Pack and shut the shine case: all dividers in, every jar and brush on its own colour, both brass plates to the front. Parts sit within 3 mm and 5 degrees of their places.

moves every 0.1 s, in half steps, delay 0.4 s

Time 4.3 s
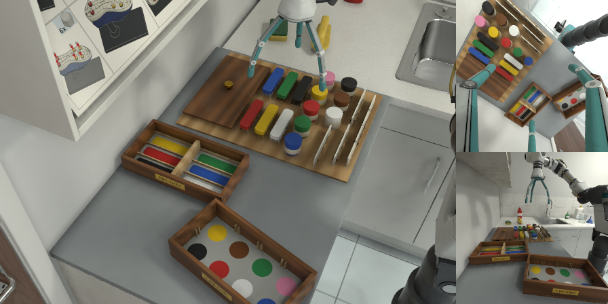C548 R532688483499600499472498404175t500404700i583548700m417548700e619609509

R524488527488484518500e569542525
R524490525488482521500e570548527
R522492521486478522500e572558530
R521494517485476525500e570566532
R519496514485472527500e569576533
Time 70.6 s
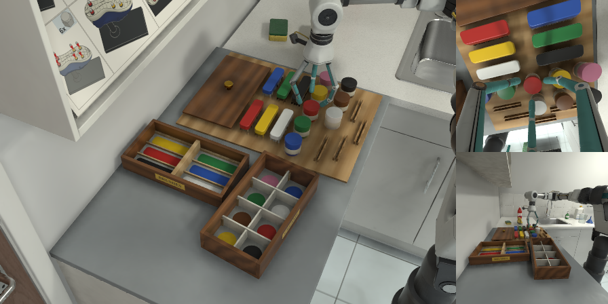C548 R558749526499600499594501533059t500465700i531518700m469518700e647672530

hold
hold
R502498496500500500500
hold
R502506496
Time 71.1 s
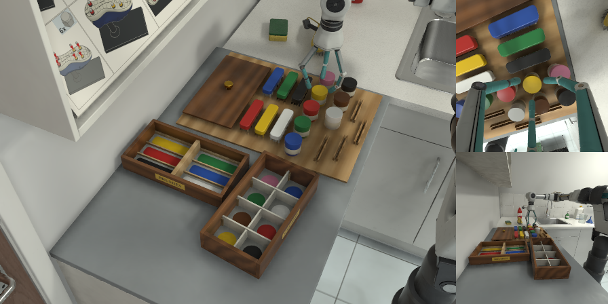C548 R565749540500600500597500523059t500465700i531518700m469518700e654674528

R502520496
R502530496
R502536496
R502528496
R501516497
hold
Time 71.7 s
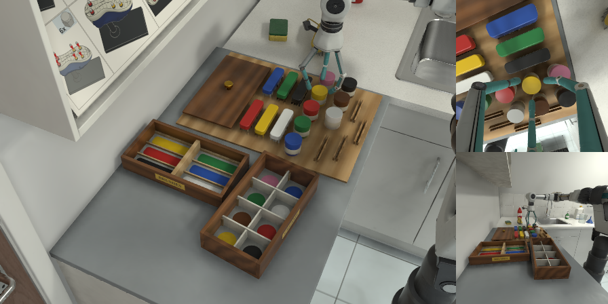C548 R566751540500600500597500523059t500465700i531518700m469518700e654674528

R501500497
Rt500505500i495498500m505497500
hold
Rt500505500i495497500m505497500
Rt500505500i495497500m505497500
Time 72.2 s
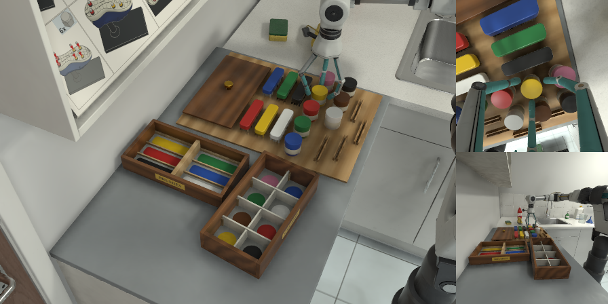C548 R566756540500600500597500523059t500465700i531518700m469518700e654674528

Rt500506500i495497500m505497500
Rt500501500i495497500m501500500
Rt500507498i491495497m509495497
Rt500515496i482489494m519489494
Rt500521493i475485490m526485490
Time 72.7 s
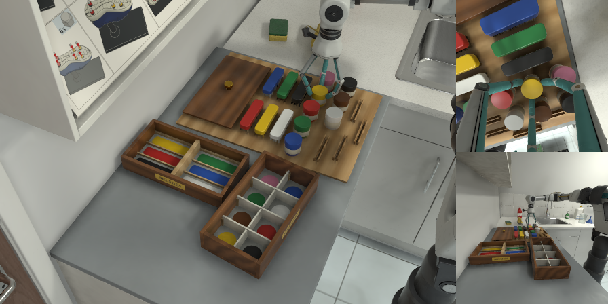C548 R565756540500600500597500523045t500471700i525515700m475515700e654674528

Rt500520494
Rm525485491
Ri475485491
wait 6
R501482497
R501466497
R502450496
R500438493
R492426478
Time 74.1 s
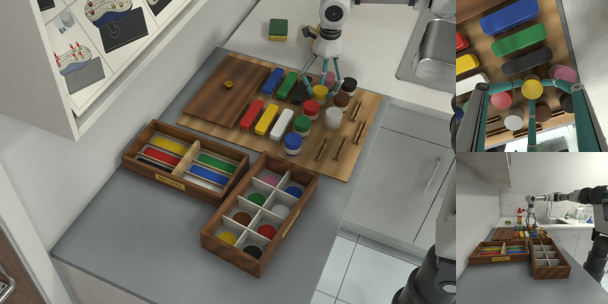C548 R566756540500600500597500523042t500473699i524514700m476514699e654674528

R478422457
R457438420
R439462387
R426482364e418474518
R420490353
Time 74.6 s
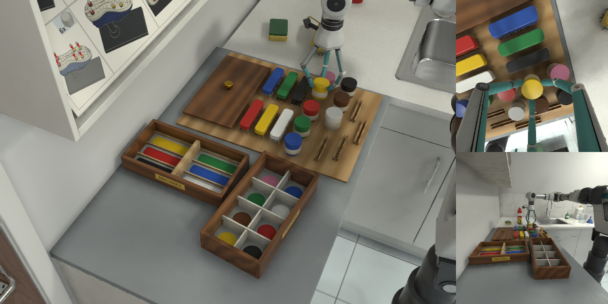C548 R565747539499600500597500523042t500473699i524514700m476514699e654674528

R421492350
R421494350
R421494350e377454498
R421494350e369448491
R420492353500502500500e363448481
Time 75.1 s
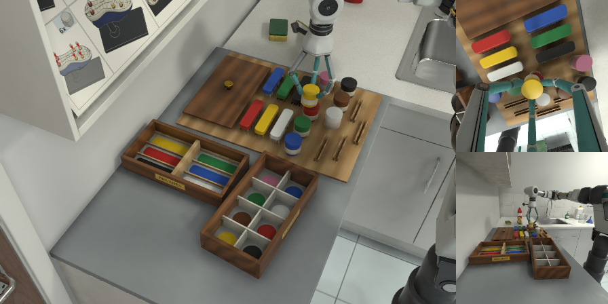C548 R553739518500600501597500523042t500473699i523514700m476514699e640669531

R422492352e359462471
R422494352e356472461
R421494350t500518495i475484490m526486491e359472451
R422494352e361476440
R419494352e363480429
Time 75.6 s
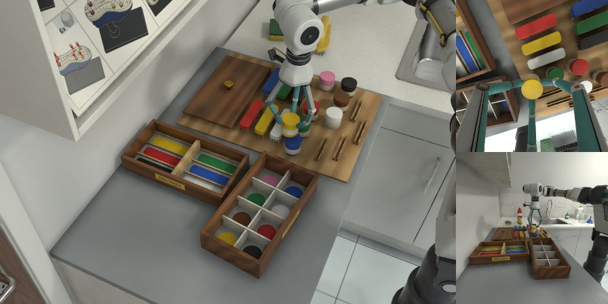C548 R536738488500600501597500523042t500473699i523514700m476514699e612661531

R419494352e367488420
R421496350e373492411
R421496350e382492404
R423498354
R427500363
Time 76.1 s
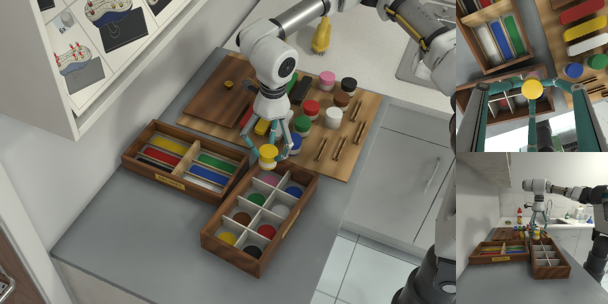C548 R519737458501600501597499522042t500473699i524514699m476514699e581654519

R436502376498502501500
R451502405
R465502432
R480500460i474486490m525485491
hold
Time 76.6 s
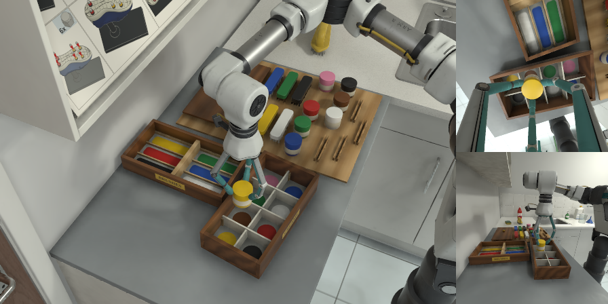C548 R502737429501600501597499522042t500473699i524514699m476514699e555652498

R500498493499500503500
hold
hold
hold
hold
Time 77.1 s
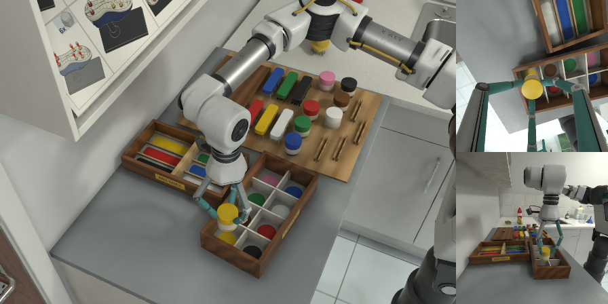C548 R495738415501600500598499521042t500473699i523514699m476514699e546654486

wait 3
R499514498
R496532498
R499552498
R501562497i475484490m526487491
R501564497
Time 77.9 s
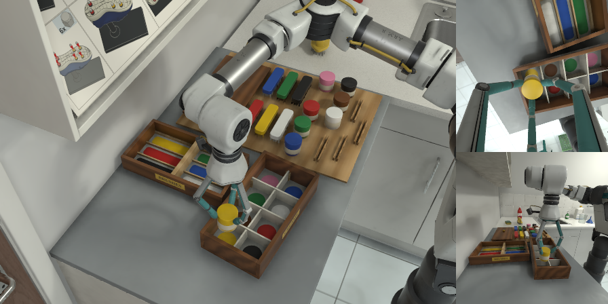C548 R495738415500600500598500521042t500473699i523514699m476514699e546654487

R501562497
R502550499
R502538499t500513497i480489493m519489494
Rt500504499i493496498m507496498
R502508496t500499500i501500500m499500500
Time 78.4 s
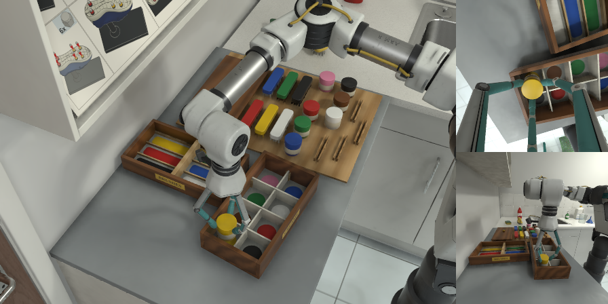C548 R494750415500600500598500521042t500473699i524514699m476515699e545659486

Rt500499500i501500500m499501500
Rt500499500i501501500m499501500
Rt500498500i501501500m498501500
Rt500497500i502501500m498501500
Rt500498500
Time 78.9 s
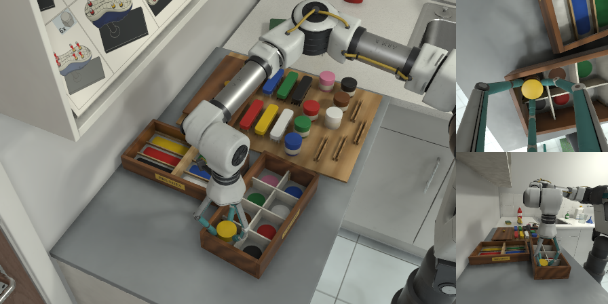C548 R494756415500600500598500521046t500472699i525515700m475515699e544663486

hold
Rt500499500m499500500
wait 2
R502488499e502492503
R502476499e502482499
R501462497e504478502
R506456501t500497500i503502500m497501500
R519444521
R540446548500504500500
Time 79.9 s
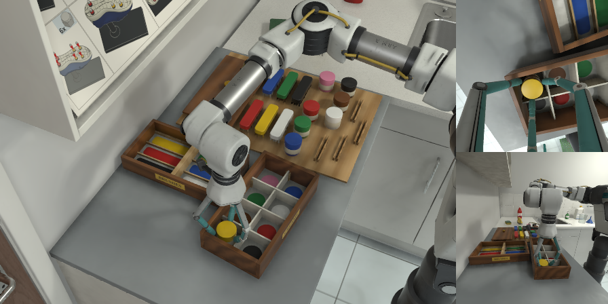C548 R494755415500600500598500521052t500468699i528516700m472517699e544663486

R570462583500506500500
R592480612500508500500
R605496631502510499500
R609502636502510499500e628500618
R612504637501510497500e639504610
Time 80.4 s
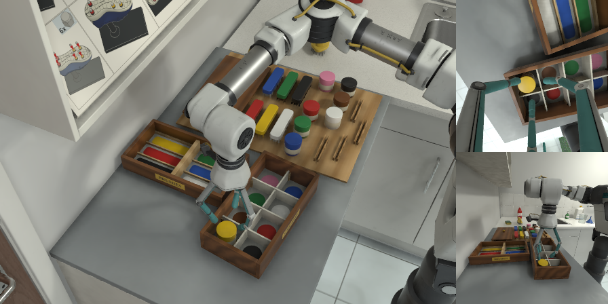C548 R498746420499600500598501520058t500465699i531518700m469517699e547657490

R613506636501510497500e651512602
R613506636501512497500e664516593
R613506636501512497500
R612506634502510499500
R610504635502510499500
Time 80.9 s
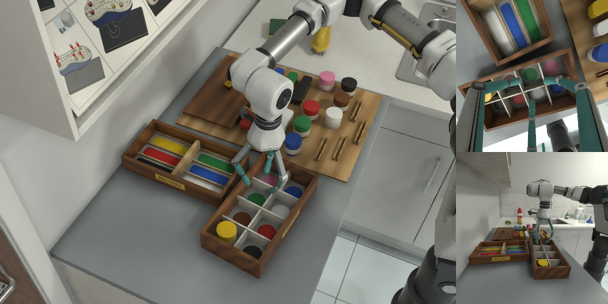C548 R519746447499600500599501514058t500465699i531518700m469518699e570656513

R612504634502510499500
R612504637502510499500
R612504637502510499500
R610506635502510499500
R605504627501510497500
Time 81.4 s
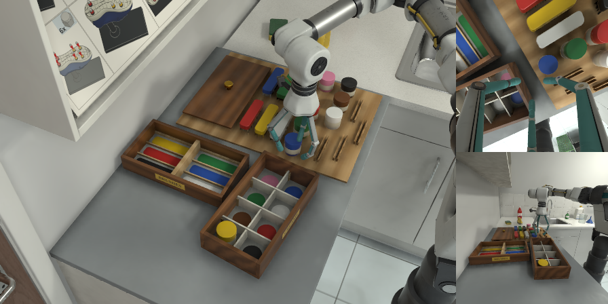C548 R542747476499600500600501506058t500465699i531518700m469518699e606661530

R597504615501510497500
R575502591502508499500e608536467
R554502565502506499500e577530474
R532500536
hold
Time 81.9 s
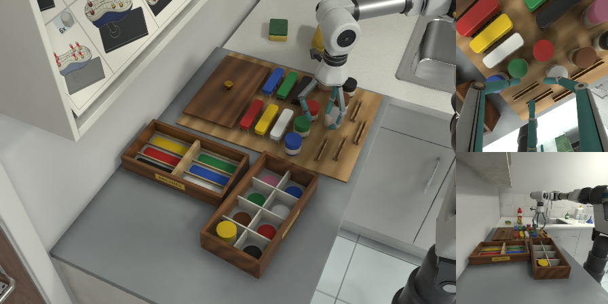C548 R564748504499600499600501499058t500465699i531518700m469518699e646672530

hold
hold
hold
R501512497
R502526496
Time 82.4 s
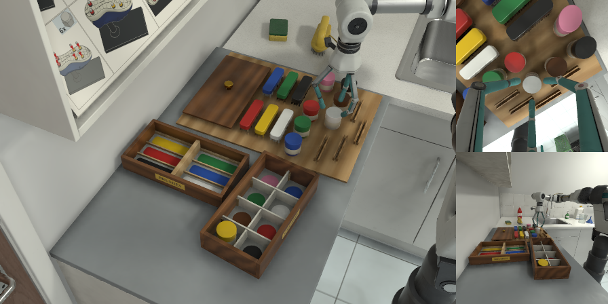C548 R573749515500600500600500496058t500465699i531518700m469518699e661677526

R502536496
R502534496
R501522497
R501510497
hold
Rt500502500i498498500m502499500
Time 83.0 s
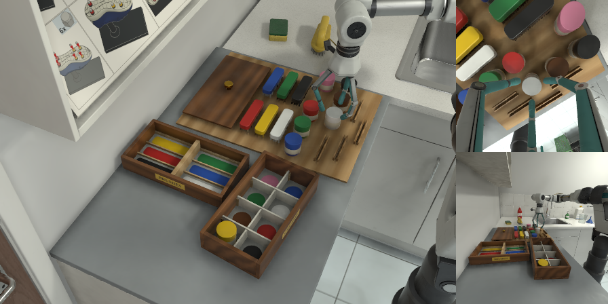C548 R573753515500600500600500496058t500465699i531518700m469518699e661677526

Rt500504500i496497500m504498500
Ri496497500m504498500
Rt500504500i495498500m504498500
Rt500504500i495498500m504498500
Rt500504500i495498500m504498500
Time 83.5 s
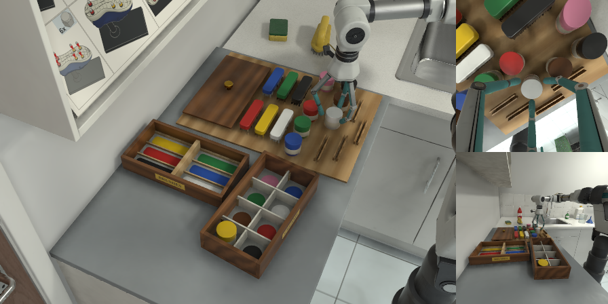C548 R573756515500600500600500496057t500465699i530518700m470517699e661677526

Rt500500501i499499500m501499500
Rt500507498i490494497m510494497
Rt500515496i481489494m519489494
Rt500520494i475486491m525486491
Rt500518495
Ri476485491
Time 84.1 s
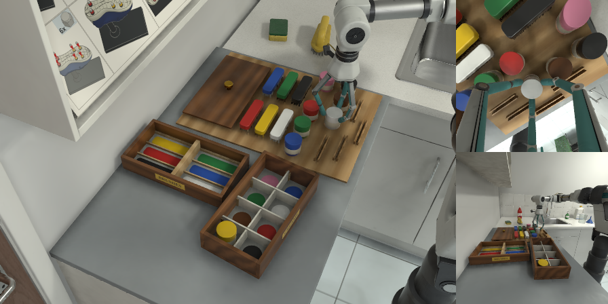C548 R573756515500600500600500496046t500470700i525514700m474515700e661677526

Rm524485492
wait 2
R501484497
R501468497
R501452497
R500440493
R490434475500504500500
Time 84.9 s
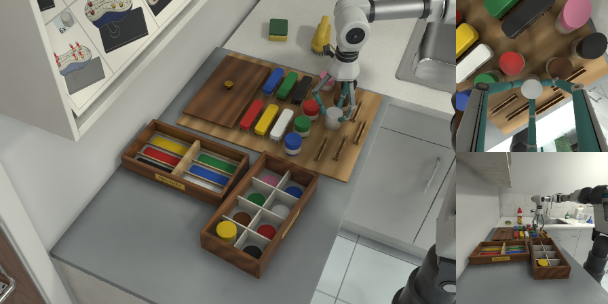C548 R573756515500600500600500496042t500473699i523514699m476514699e661677526

R475432449500510500500
R453446411502516499500
R436462379502522499500
R427476359502526499500
R422482352500528500500e357448521
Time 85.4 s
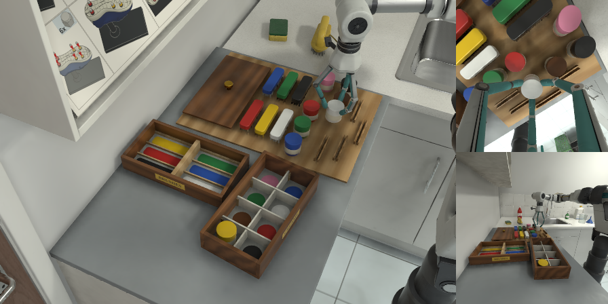C548 R573747514500600500600500495042t500473699i523514699m476514699e661676526

R423484349498528501500e344444510
R423484349498528501500e335440497
R423486349498528501500e331444483
R421488348498528501500e324452466
R423494349498528501500e325460451
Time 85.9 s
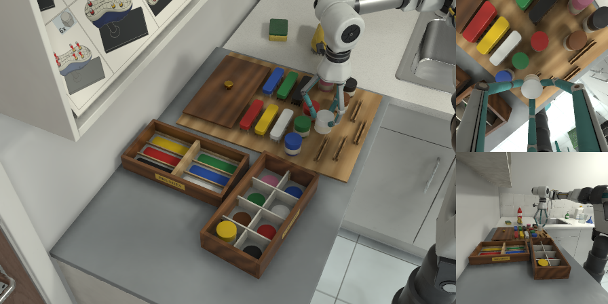C548 R560740492500600501598500480042t500473699i523514699m476514699e638668532

R424498351498528501500e333462438
R428502360498526501500
R437502373498524501500
R451502400498518501500
R466502429498514501500
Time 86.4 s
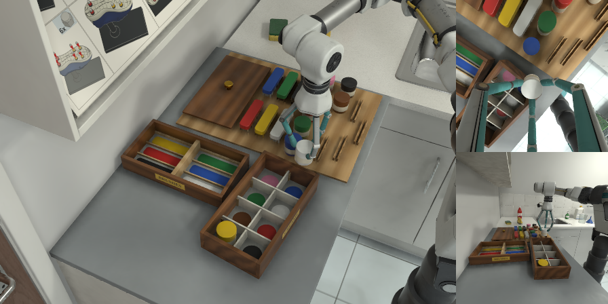C548 R543737462500600501592500461042t500473699i523514699m476514699e599656527

R482500459
R494498480
hold
hold
hold
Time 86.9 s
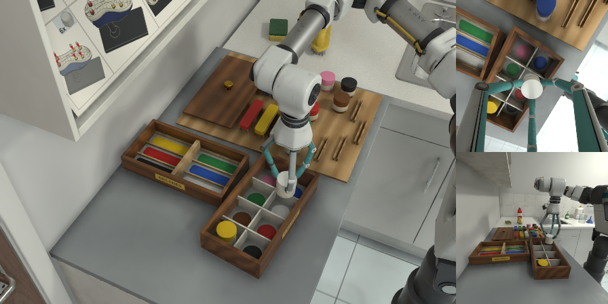C548 R530738438501600501585500448042t500473699i523514699m476514699e572651513

R501514497
R502530499
R502550499
R502562499
R501566497e493528500
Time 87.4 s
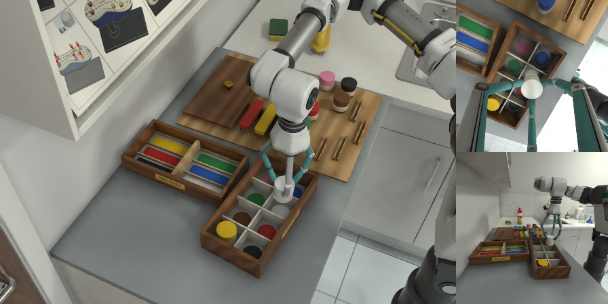C548 R529738436500600500584500446042t500473699i523514699m476514699e570651512

R501562497
R501550497
R502534496t500513496i482488494m518489494
R502520496t500504499i494496498m506496498
Rt500499500i501500500m499500500
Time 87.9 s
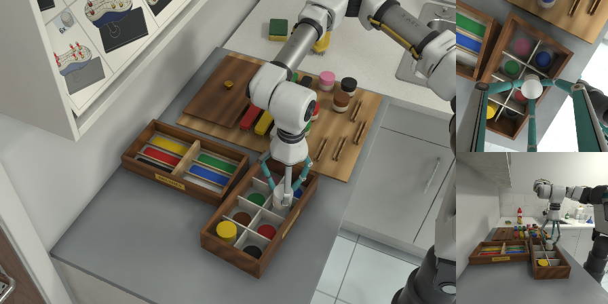C548 R529748436500600500584500446042t500473699i523514699m476514699e569656512

Rt500499500i501501500m499501500
Rt500499500i501501500m499501500
Rt500498500i501501500m498501500
Ri501501500
hold
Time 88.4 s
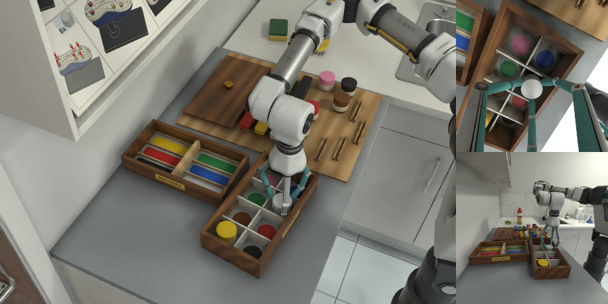C548 R529756436500600500584500446045t500471699i524514699m475514699e567659511

Ri502501500
Ri502501500m499501500
Rt500499501
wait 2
R502488499
R502476499
R501462497
R503452501t500497500i503501500m497501500
R509446520
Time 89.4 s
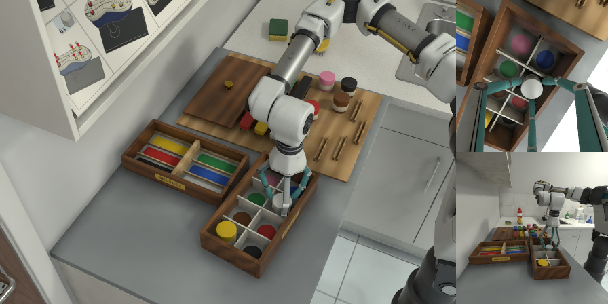C548 R529756436500600500584500446052t500467700i528516699m472517699e567659511

R520446547500502500500
R536462587500506500500t500499500i501501500
R549480620500508500500e636506576
R555496642500510500500
R557502650500510500500
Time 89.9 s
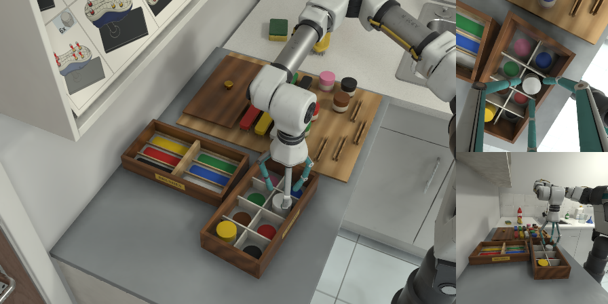C548 R529748438500600500584500446057t500465700i530517699m470517699e570656513

R557504650500510500500
R559506649502510499500
R559504649502510499500
R559504649502510499500
R557504650502510499500
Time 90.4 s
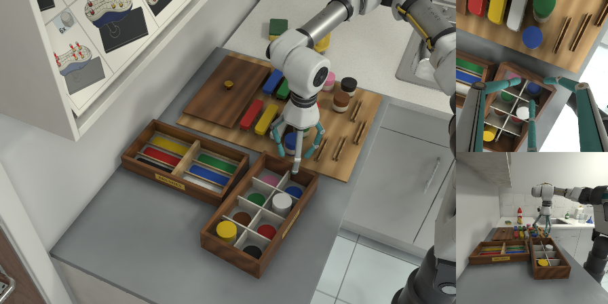C548 R539745464499600499581500441059t500464700i531518699m469518699e596658527

R557504650502510499500
R557504650502510499500
R557504650503508501500
R559504652503508501500
R559504652502510499500
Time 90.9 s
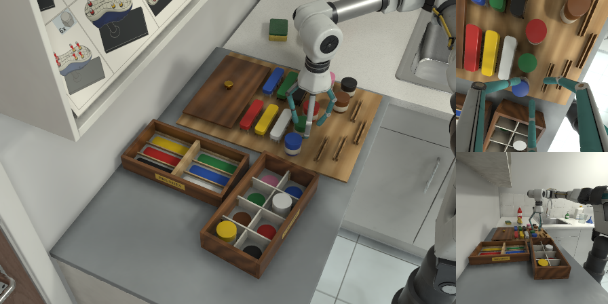C548 R551746495500600499577500436059t500464700i531518699m469518699e629667532

R559504652502510499500
R557504650503510498500
R554504638503508501500
R548502622503508501500
R538500593503506501500
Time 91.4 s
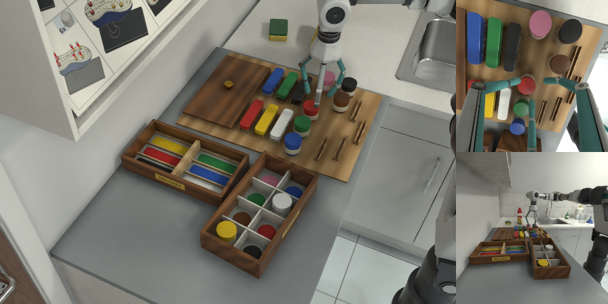C548 R562748527500600499572499431059t500464700i531518699m469518699e650674529

R527500567
R515498536
R509498516502502499500
hold
hold
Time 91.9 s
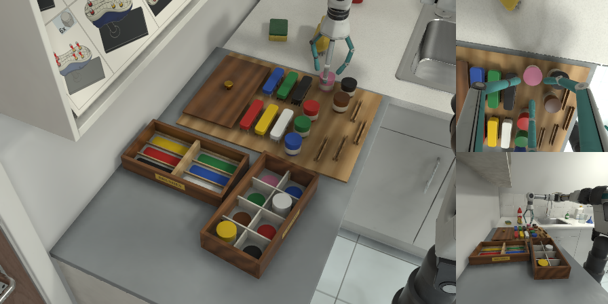C548 R572749553500600499568500427059t500464700i531518699m469518699e658675527

hold
hold
hold
R499496496
hold
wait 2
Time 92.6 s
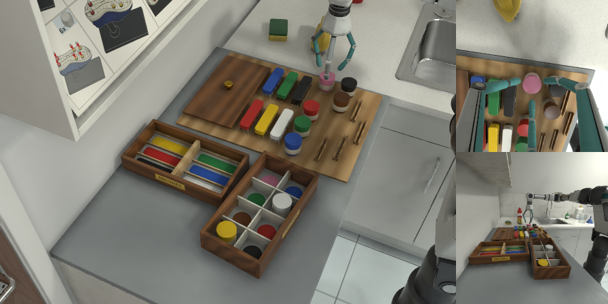C548 R574749557500600500567500426059t500464700i531518699m469518699e658675527

R502510496
R502524496
R504534495
R502534496
R502524496
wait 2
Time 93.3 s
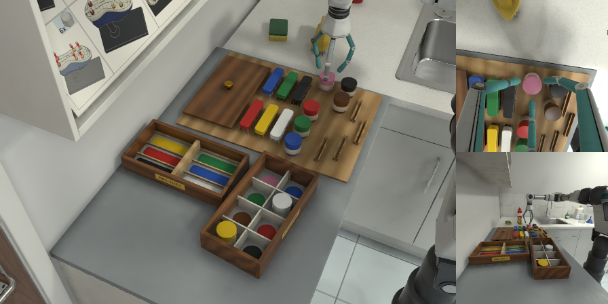C548 R574752557501600500567500426059t500464700i531518699m469518699e658675527

Rt500503500i498499500m502499500
Rt500505500i496497500m504498500
Rt500505500
Rt500505500i496497500m504498500
Rt500505500i496498500m504498500
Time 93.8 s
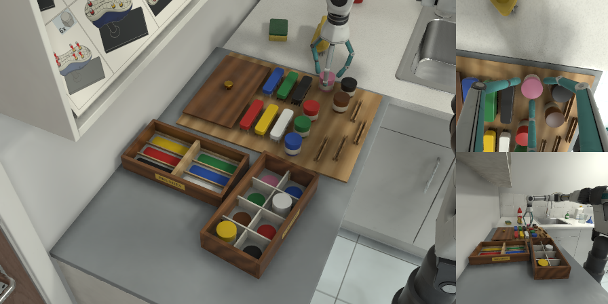C548 R574756557501600500567500426058t500464700i531518699m469518699e658675527

Rt500505500i496498500m504498500
Rt500501500i499500500m500500501
Rt500508498i490494498m509494498
Rt500515495i481489494m519489494
Rt500520494i475485491m525485491
hold
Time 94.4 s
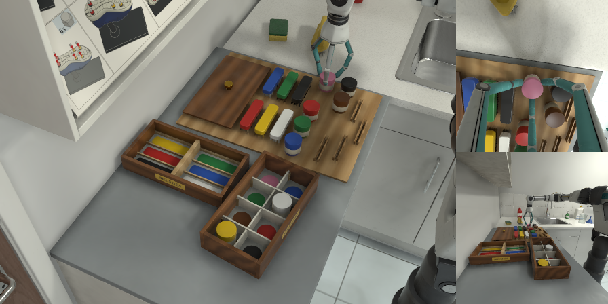C548 R574756557500600500567500426046t500472700i526515700m474515700e658675527

Rt500518495
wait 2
R501482497
R501468497
R501450497
R500440493
R491432472500504500500
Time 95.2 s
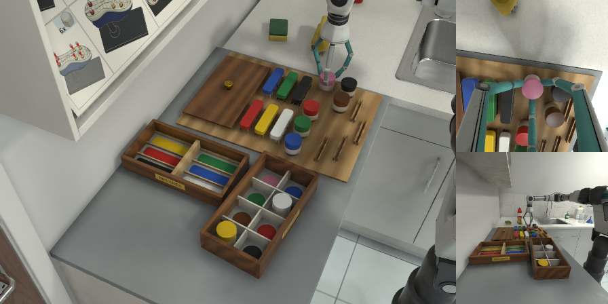C548 R574756557500600500567500426042t500474699i524514699m476515699e658675527

R475432447500508500500
R454444408500514500500
R438462375500518500500
R428478353500522500500
R422484345500524500500
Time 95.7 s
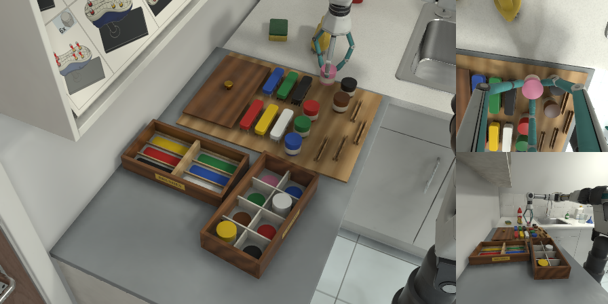C548 R573747556500600500567500426042t500474699i524514699m476515699e658675527

R422488342500524500500
R422490342500524500500
R422490342498524501500
R424492344497524499500t500517495m525485491
R424492344497524499500
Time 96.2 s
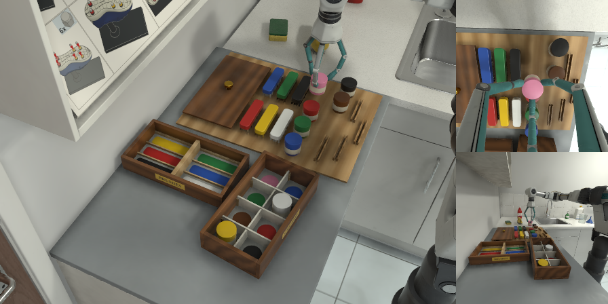C548 R561740532500600501557501418042t500474699i524514699m476515699e649672530

R425492343498524501500
R424492341498524501500
R424494344498524501500
R428496353500524500500
R435500367500520500500
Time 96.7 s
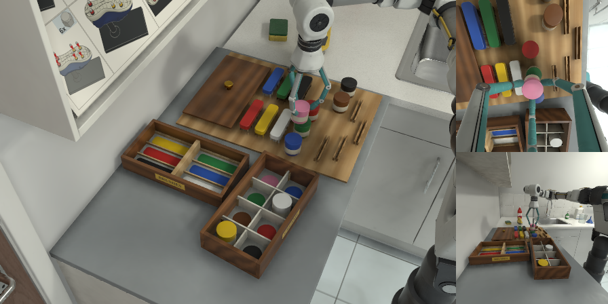C548 R544738501500600501542500409042t500474699i524514699m476515699e626670532

R452502395500516500500i475487491
R467500423498512501500
R482500456
hold
hold
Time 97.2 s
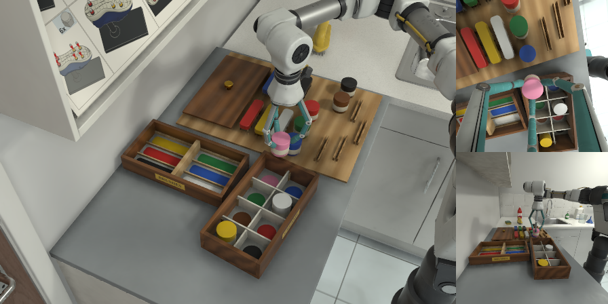C548 R528738470501600501527501404042t500474699i524514699m476515699e594668527

hold
hold
hold
R502512499i476486491m526486490
R500530500
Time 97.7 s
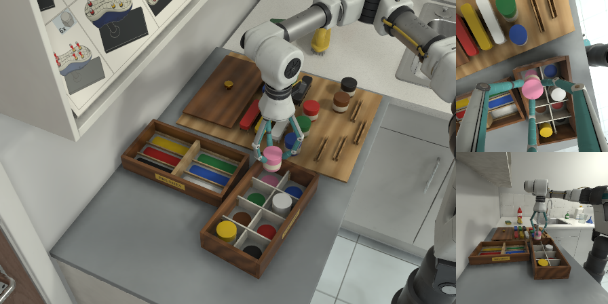C548 R524738461501600500522500402042t500474699i524514699m475514699e585669523

R500550500
R502560499
R502564499
R503562498501500502500
R501548497
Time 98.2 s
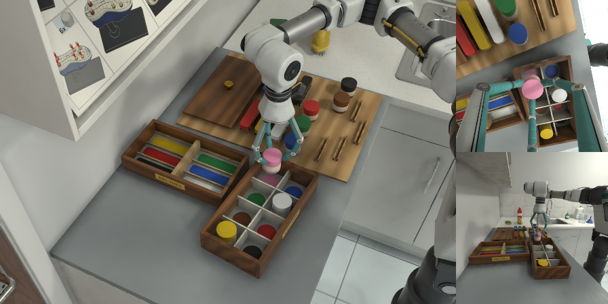C548 R523741461500600500522500402042t500474699i524514699m476515699e585669524

R502536496t500513497i481490494m519489494
Rt500504499i493497498m506496498
Rt500499500i501500500m499500500
Rt500499500i501500500m499501500
Rt500498500i502500500m499501500
